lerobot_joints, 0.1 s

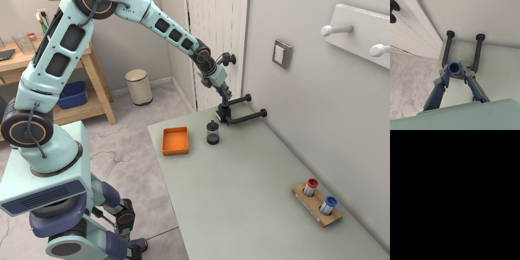R joints -5 40 8 95 6 15 -19, 682 159 148, 47 20 -86, 40 -91 0, 29. Torso joints 440. Base. Camera 304 -581 697, 21 71 -67, 93 -36 -8
{"j1.pos": -5.2, "j2.pos": 40.0, "j3.pos": 8.1, "j4.pos": 94.8, "j5.pos": 6.0, "j6.pos": 15.5, "j7.pos": -19.2, "grip.pos": 21, "t1.pos": 440.4, "forward.pos": 0.0, "left.pos": 0.0, "turn_left.pos": 0.0}

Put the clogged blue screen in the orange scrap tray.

{"j1.pos": -1.7, "j2.pos": 35.0, "j3.pos": 11.5, "j4.pos": 99.0, "j5.pos": 6.1, "j6.pos": 17.0, "j7.pos": -22.2, "grip.pos": 18, "t1.pos": 440.4, "forward.pos": 0.0, "left.pos": 0.0, "turn_left.pos": 0.0}
